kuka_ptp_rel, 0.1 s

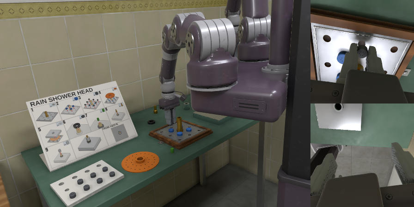R joints 56 13 24 102 1 41 -57, 263 -491 315, 1 0 -100, 0 -100 0, 94. L joints -41 79 8 55 0 39 26, 445 -149 52, -1 1 -100, -25 -97 0, 18. Torso joints 855. Base. Camera -211 756 510, 61 -73 -31, -79 -61 -10

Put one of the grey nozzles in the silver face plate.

L: PTP_REL {A1 -0.04, A2 0.66, A3 -0.10, A4 -0.56, A5 -0.01, A6 -0.01, A7 0.05}
L: GRIP(0.0)
